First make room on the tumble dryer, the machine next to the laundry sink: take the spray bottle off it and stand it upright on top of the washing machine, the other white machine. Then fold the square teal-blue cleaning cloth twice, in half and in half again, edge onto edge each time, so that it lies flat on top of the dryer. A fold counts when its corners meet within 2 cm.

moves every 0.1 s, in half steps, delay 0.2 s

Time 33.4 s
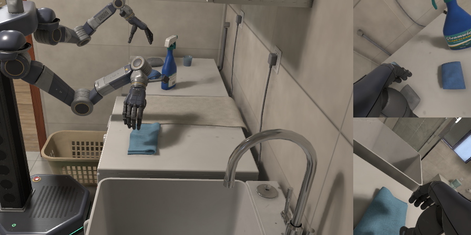C529 R476667539498598479495479402049t515514625i521579626m504579625r487580622l472582609e413666583 L459643733500600500400500496096t515512623i521394624m504394625r487393622l472396602e373641738

R506498453522496496500
R502498476510498498500
hold
hold
hold
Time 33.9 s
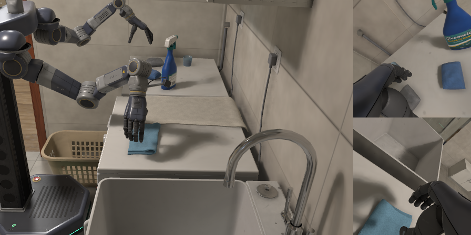C529 R479667525499600509499509400049t515514625i521579626m504579625r487580622l472582609e421656578 L459642733500600500400500496096t515512623i521394624m504394625r487393622l472396602e373641738

R498512501
R497528503
R496544506
R496554506
R497550503
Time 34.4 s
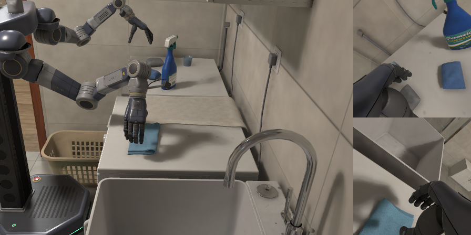C529 R479670525500600508499508400049t515514625i521579626m504579625r487580622l472582609e420658579 L459642733500600500400500496096t515512623i521394624m504394625r487393622l472396602e373641738

R498540501
R497528499
R497518499
R497508499501502497500
R497506499
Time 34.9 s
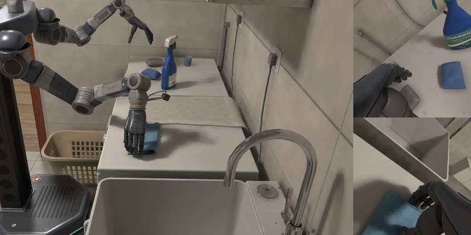C529 R479682526500600508499508400049t515514625i521579626m504579625r487580622l472582609e415664579 L459642733500600500400500496096t515512623i521394624m504394625r487393622l472396602e373641738

hold
Rm499501501
Rt500505500i500495500m499496501r500495500l500494500
hold
Ri500495500m500495500r500495500l500494500
Rt500505500i500494500m500495500r500494500l500494500
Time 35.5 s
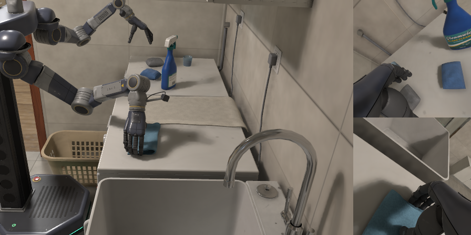C529 R479683526501600508498508400047t515515625i521577626m504577625r487578622l472579609e415665579 L459643733500600500400500496096t515512623i521394624m504394625r487393622l472396602e373641738

Ri500494500m500495500r500494500l500494500
Rt500505500i500494500m500495500r500494500l500495500
Rt500506500i500494500m500495500r500494500l500495500
Ri500494500m500495500r500494500l500495500
Rt500507500i500494500m500495500r500494500l500495500
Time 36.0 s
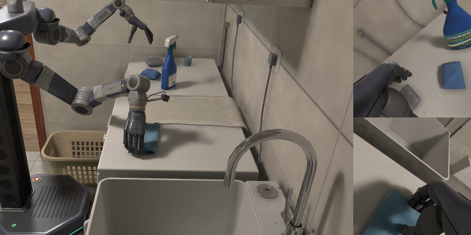C529 R479683526501600509498509400036t515518625i521569626m504569625r487569622l472570609e415665579 L458643733500600500400500496096t515512623i521394624m504394625r487393622l472396602e373641738

Rt500508499i500494499m500495500r500494500l500495500
Rt500508499i500494499m500495500r500494500l500495500
Rt500508499i500494500m500495500r500494500l500495500
Rm500495500r500494500l501495500
Rt501507500i500496500m500495500r500494500l501495500
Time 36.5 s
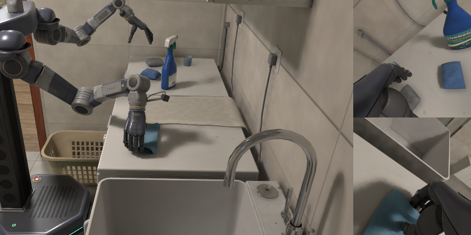C529 R479683526501600509498509400022t514523625i521560625m504562625r487560622l472562609e415664579 L458642733500600500400500496096t515512623i521394624m504394625r487393622l472396602e373641738

Rt501501500i500494500m500495500r500494500l500495500
Rm500495500r500494499l500495500
R499506496i500494500m500495500r500494499l500495500
Ri500493499m500495500r501495500l500495500
Rm500494500l500495500
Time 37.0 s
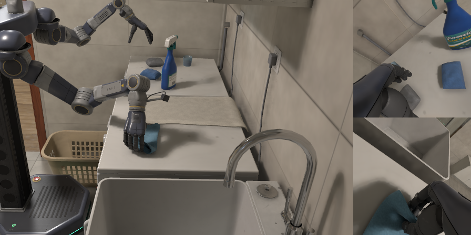C529 R479683526501600509498509400015t514524625i521554626m504554625r487551622l472555609e415664579 L458642733500600500400500496096t515512623i521394624m504394625r487393622l472396602e374641738

Rm500494500
Rt501511499i499496499m501498499
Rt502518497i499493498m501498498
Rt502523495i499490496m501497497
Ri499490496m500495498
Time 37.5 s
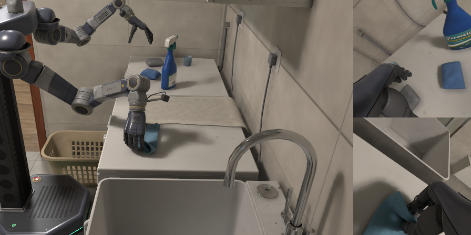C529 R479683526501600509498509400011t514523625i521550626m504549626r488547622l472549609e415664579 L459642733500600500400500496096t515512623i521394624m504394625r487393622l472396602e374641738

Rm500495498
Rt502519495
Rm501494498
R497506499
hold
Rt502519495m500494497
hold
R497496503494500502500
R498482511485500501500t502520495
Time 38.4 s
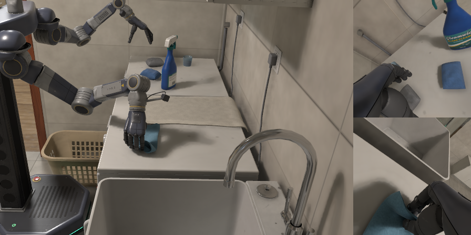C529 R479683526501600509498509400006t515529625i522549625m505549626r488547622l472549609e415664579 L459642733500600500400500496096t515512623i521394624m504394625r487393622l472396602e374641738

R499460522475500501500
R499442532464500501500
R499438543458500501500
R498444552453500500500
R500456558449500502500m500492496
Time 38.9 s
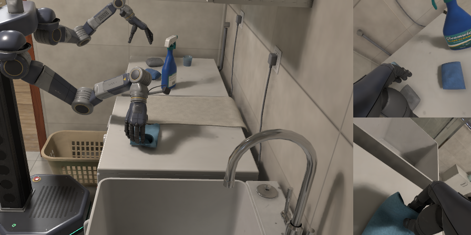C529 R479675530500600491498491400004t515531625i522549625m504550627r488547622l472549609e414665582 L459642733500600500400500496096t515512623i521394624m504394625r487393622l472396602e373641738

R501470561449500502500
R501490566451500501500m501492496
R499510566456500502500
R499530560464500501500
R499544554475500501500
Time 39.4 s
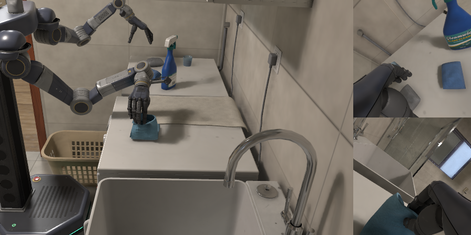C529 R479664546500584446499446416003t515532625i522550626m503550627r488547622l472549609e409669588 L459642733500600500400500496096t515512623i521394624m504394625r487393622l472396602e373640738

R500548540485500501500
R500542528494500500500
R497532516
R496520508
R499510503
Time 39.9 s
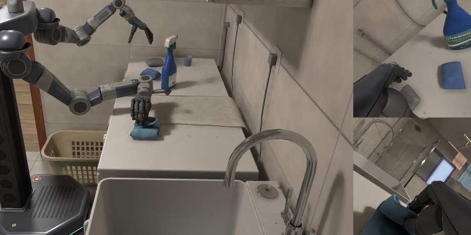C529 R480674559499570429499429430003t515532625i522550626m504551627r488547622l472549609e406670590 L459642733500600500400500496096t515512623i521394624m504394625r487393622l472396602e374640738

hold
hold
hold
R497498497
R497496497t501513496i498494498m500496497r499504500l499504501
Rt501502498i499506500m500508498r499515501l499512501
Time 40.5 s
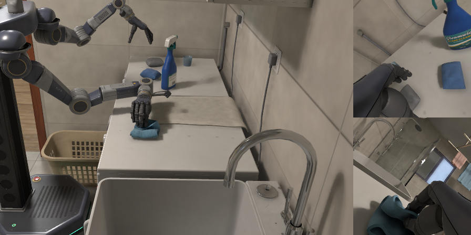C529 R480677560499571429499429429003t515532625i522550626m504551627r488547622l472549609e406670591 L459642733500600500400500496096t515512623i521394624m504394625r487393622l472396602e373640738

R499496498t500494500i499516501m500517498r500518501l499519501
Rt500492500i500517499m501517499r500519501l501519499
R497496499t500490500i500517498m500513499r500511499
R497496497t500495500i500507499m500505500
R497496497t500499500
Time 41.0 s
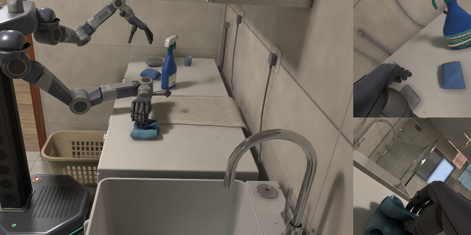C529 R480677560499571429499429429020t515528624i521563626m504565625r487564623l471566610e406670591 L459642733500600500400500496096t515512623i521394624m504394625r487393622l472396602e373640738

R497496499
R497496499i500499500
hold
hold
hold
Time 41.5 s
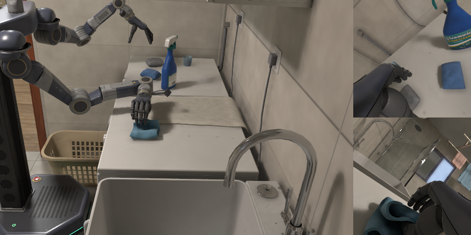C529 R479676560499571429499429429031t515524624i521570625m504570625r487570622l472572609e406670591 L459642733500600500400500496096t515512623i521394624m504394625r487393622l472396602e373640738

R499498496t500491500i500508500m500508500r500508500l500508500
R498496494e500496506
R497494493l500507500
R498494494
R497494493
R497494493
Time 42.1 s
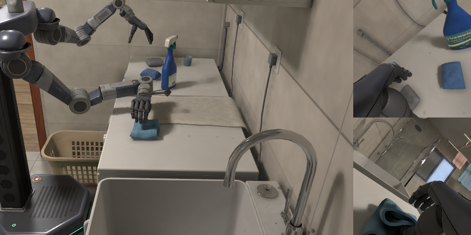C529 R479675559499571429499429429046t515516624i521577625m504577625r487577622l472579609e405670591 L459642733500600500400500496096t515512623i521394624m504394625r487393622l472396602e373640738

hold
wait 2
R498500501t500504500i500498500m500497500r500497500l500497500
R499502503t500506500i500496500m500495500r500495500l500495500
R499504503i500496500m500495500r500495500l500495500
R499504503t500505500i500495500m500495500r500494500l500495500
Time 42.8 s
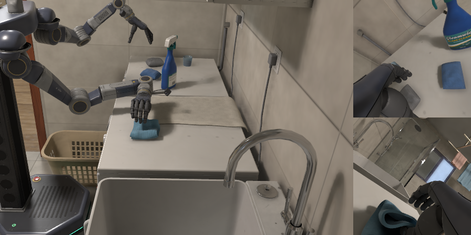C529 R479674559499571429499429429046t515516624i521577625m504577625r487578622l472580609e406670591 L459642733500600500400500496096t515512623i521394624m504394625r487393622l472396602e373640738

R497504503t500504500i500496500m500495500r500494500l500495500
R497504503t500504500i500496500m500495500r500494500l500495500
R496504501t500504500i500496500m500495500r500494500l500495500
R498504501t500504500i500496500m500495500r500494500l500495500
R499504503t500504500i500496500m500495500r500494500l500495500
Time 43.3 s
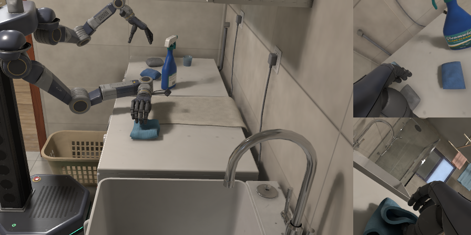C529 R480675560499571429499429429033t515523624i521571625m504570625r487569622l472572609e406670592 L459642733500600500400500496096t515512623i521394624m504394625r487393622l472396602e373640738

R499504503t500505500i500496500m500495500r500494500l500495500
R497504503t500505500i500496500m500494500r500494500l500495500
R497504503t500505500i500496500m500494500l500495500
R499504503t500505500i500496500m500495500l501495500
R498502501t500505500i500496500
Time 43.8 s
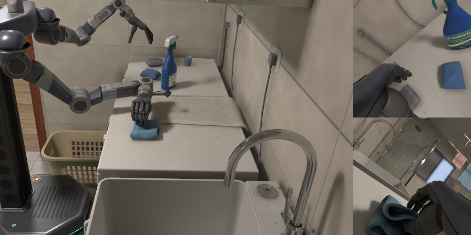C529 R480677561499571429499429429018t515530624i521565625m504561626r487559622l472564609e406669592 L459642733500600500400500496096t515512623i521394624m504394625r487393622l472396602e373640738

R498500501t500505500i500496500
R497498499t500504500i500496500l500499500
R498488494t500502499i500499500m500498499r500496500l500496500
R498476490t501507498i500497499m500496499r500495500l500495500
R500476494t501508498i500497499m500495499r500495500l500495500
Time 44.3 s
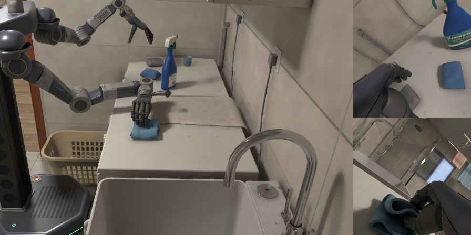C529 R480678562499571429499429429007t515536625i521559625m504557626r487557622l473559609e406669592 L459642733500600500400500496096t515512623i521394624m504394625r487393622l472396602e373640738

R503484501t501508498
R502504512
R500522517i499496499r500499500l500499500
R499526513t501507498i499497499
R499518509t501506498
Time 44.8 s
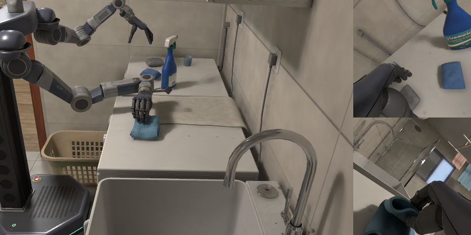C529 R480674563499571429499429429005t515537624i521558625m504556626r487552622l473553609e407668593 L459642733500600500400500496096t515512623i521394624m504394625r487393622l472396602e373640738

R497508503t501505499
Rt501504499i500498500
hold
Ri500499500
Rt501504499r500499500l500499500
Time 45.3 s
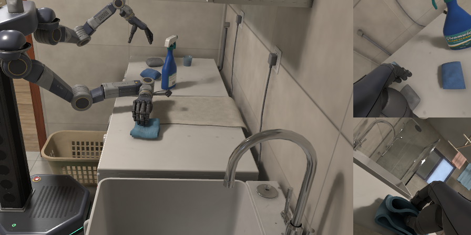C529 R480678565499571429499429429005t514537625i520558625m504556626r487551622l472552609e407667594 L459642733500600500400500496096t515512623i521394624m504394625r487393622l472396602e373640738

Rt501503499m500498499r501500500l500501500
R499498496t501498500i500503500m500503500r500506500l499507501
R498496494t501493500i500507500m500510500r500515501l498513500
R497494493t500491500i500509500m500512499r500512500l500514500
R497494493t500492500r501508499
R497494493r500506499l501507500
R498494494
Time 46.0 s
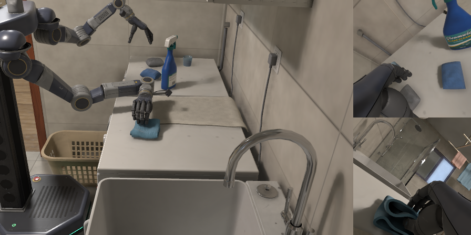C529 R480678564499571429499429429021t515529625i521565626m504565625r487563622l471565609e407667593 L459642733500600500400500496096t515512623i521394624m504394625r487393622l472396602e373640738

R498496494
R498496494
hold
hold
hold
